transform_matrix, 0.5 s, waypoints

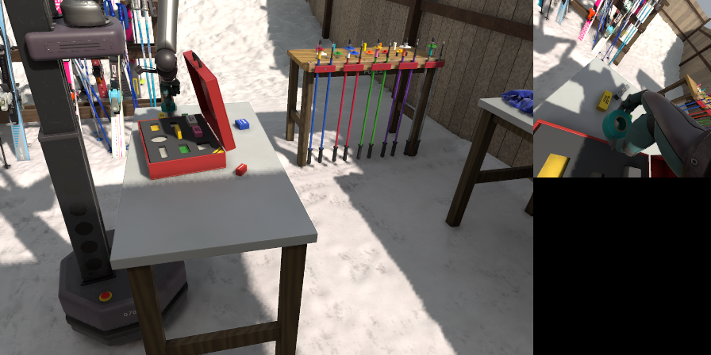R 294 157 888, 0 0 -100, 17 98 0, 50, tips 15 13 124, 24 77 125, 6 78 125, -10 42 56, -22 42 51. Base. Camera 83 -1382 1471, 34 78 -52, 92 -38 3
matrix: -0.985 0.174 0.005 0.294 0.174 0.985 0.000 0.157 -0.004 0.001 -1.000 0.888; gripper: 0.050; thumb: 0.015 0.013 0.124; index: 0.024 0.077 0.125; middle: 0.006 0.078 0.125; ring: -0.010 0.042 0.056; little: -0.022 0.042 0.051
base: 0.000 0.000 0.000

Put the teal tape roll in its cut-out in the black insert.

matrix: -0.996 0.085 0.001 0.245 0.085 0.996 0.001 0.012 -0.001 0.001 -1.000 0.888; gripper: 0.035; thumb: 0.016 0.031 0.121; index: 0.023 0.068 0.124; middle: 0.006 0.069 0.123
